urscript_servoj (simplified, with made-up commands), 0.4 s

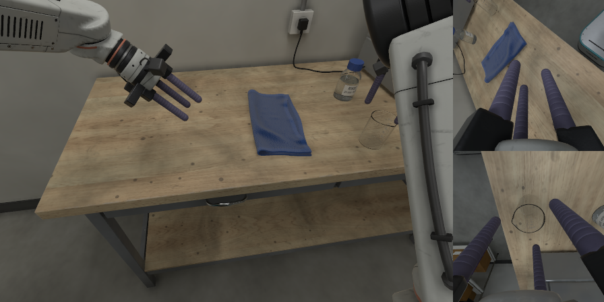R joints 136 -5 -53 82 64 -89 18, 593 -529 132, 0 0 -100, 71 71 0, 96. L joints 146 17 26 90 39 -70 75, 612 6 177, -10 -70 -71, -81 47 -35, 44. Torso joints 646. Camera 136 -13 506, 69 -10 -72, -15 -99 0
right: servoj([2.3700, -0.0884, -0.9213, 1.4266, 1.1200, -1.5491, 0.3134])
right: rq_move(44)
left: servoj([2.5409, 0.2884, 0.4590, 1.5713, 0.6852, -1.2225, 1.3127])
left: rq_move(158)
set_torso([0.646])

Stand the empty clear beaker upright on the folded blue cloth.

right: servoj([2.3456, -0.0811, -0.9263, 1.4287, 1.1310, -1.5276, 0.2897])
left: servoj([2.5406, 0.2872, 0.4599, 1.5683, 0.6860, -1.2246, 1.3150])
